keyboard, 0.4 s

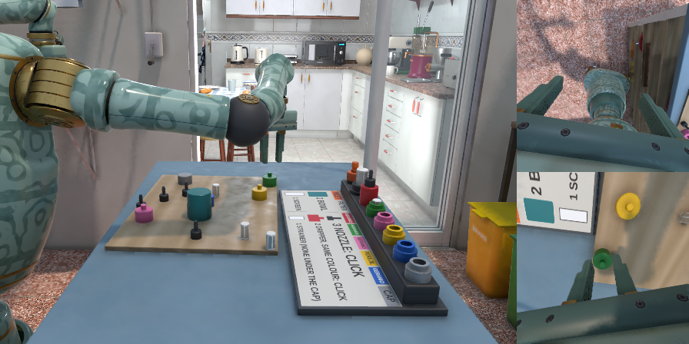R 37 294 1073, -1 100 0, -94 -1 -35, 28. L -571 154 1222, 0 100 0, 95 0 -32, 110. Base. Camera 384, 0 30 96, 100 -1 0

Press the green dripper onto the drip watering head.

R> a3 f15 w19 q4
